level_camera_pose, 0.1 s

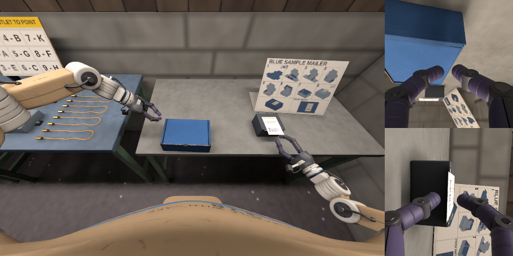R 417 531 308, -34 13 93, 0 -99 13, 19, tips 0 -18 146, 0 17 147. L -165 473 412, 60 79 13, -21 0 98, 9, tips 0 12 147, 0 -14 147. Base. Head 0 54. Camera 1412, 0 81 58, 100 0 0
R604633327466513593500401513019t500500500i500500500 L459618353560579513479500598009t500500500i500500500 B500500500 E500500

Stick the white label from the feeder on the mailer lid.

L459618353560579513478500598000t500494500i500505500
